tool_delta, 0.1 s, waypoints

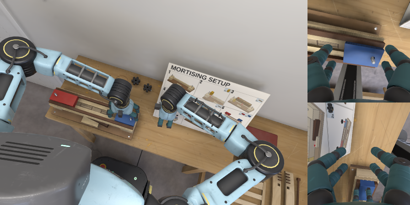R 115 826 258, 0 100 1, -14 0 -99, 45, tips 19 -31 131, 19 31 131, -19 31 131, -19 -31 131. L -61 835 271, 0 100 -1, 99 0 -12, 98, tips 19 57 131, 19 -57 131, -19 -56 131, -19 57 131. Base. Camera 1757, 8 93 36, 100 -8 0

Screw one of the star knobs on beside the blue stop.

R499500500500500500501t500500500i500500500m500501500r500500500 L517478490500500450478t500488500i500511500m500511500r500488500 B501500500
